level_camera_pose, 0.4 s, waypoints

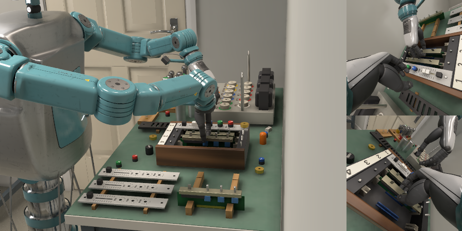R 63 570 1299, 1 100 -2, 21 2 98, 15, tips 15 33 124, 23 62 125, 6 62 126. L 75 510 1432, 0 100 0, -67 0 74, 25, tips 15 -26 125, 24 -67 126, 6 -67 126. Base. Camera 643, -2 36 93, 100 6 0
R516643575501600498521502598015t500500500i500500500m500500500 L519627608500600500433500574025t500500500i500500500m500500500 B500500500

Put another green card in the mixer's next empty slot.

R516644575501600498521502598000t501519494i499491497m499490496 L519627608500600500433500574026
